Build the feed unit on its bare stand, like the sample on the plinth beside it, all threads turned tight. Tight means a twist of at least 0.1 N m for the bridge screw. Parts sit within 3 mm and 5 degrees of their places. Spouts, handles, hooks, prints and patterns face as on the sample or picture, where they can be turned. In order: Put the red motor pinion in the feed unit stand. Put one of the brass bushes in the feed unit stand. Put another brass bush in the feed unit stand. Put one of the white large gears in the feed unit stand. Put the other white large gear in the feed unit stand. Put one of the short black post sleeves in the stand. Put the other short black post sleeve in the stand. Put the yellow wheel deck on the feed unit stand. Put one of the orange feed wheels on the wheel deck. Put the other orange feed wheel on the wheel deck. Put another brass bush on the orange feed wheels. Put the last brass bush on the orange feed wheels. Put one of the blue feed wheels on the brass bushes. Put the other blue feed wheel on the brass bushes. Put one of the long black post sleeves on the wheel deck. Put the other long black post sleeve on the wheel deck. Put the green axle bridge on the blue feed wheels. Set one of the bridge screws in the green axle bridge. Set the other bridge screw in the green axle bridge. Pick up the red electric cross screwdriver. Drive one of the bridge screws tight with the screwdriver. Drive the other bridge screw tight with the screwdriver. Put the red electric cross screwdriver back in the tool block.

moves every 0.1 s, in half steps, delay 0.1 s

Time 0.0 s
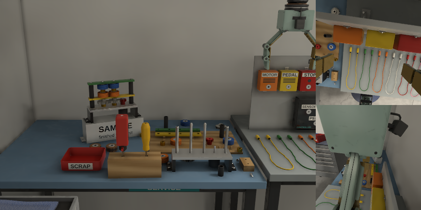C517 R638562595500600500600500499176e647416495

hold
R500496500
R500488500e500488500
R500476500e500474500
R500464500e500462500
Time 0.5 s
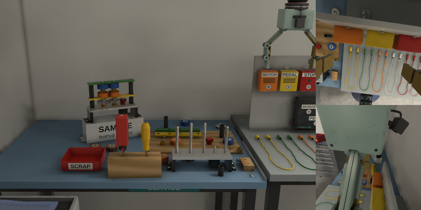C517 R638559595500600500600500499176e647413495

R500454500e500458500
R500446500e502454496
R500448500e500456497
R500456500e500458500
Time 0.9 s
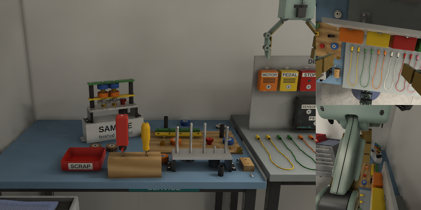C517 R638547595500600500600500499176e647404494

R500462500e499460501
R500462500e500460503
R500460500e499460501
R500460500e500460500
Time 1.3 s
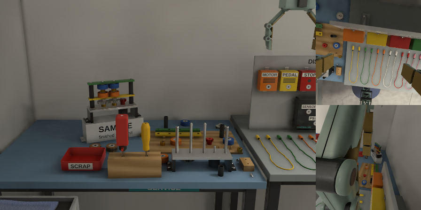C517 R638540595500600500600500499176e647395494

R500462500e500460500
R500460500e500460500
R500460500e500460500
R500462500e500460500
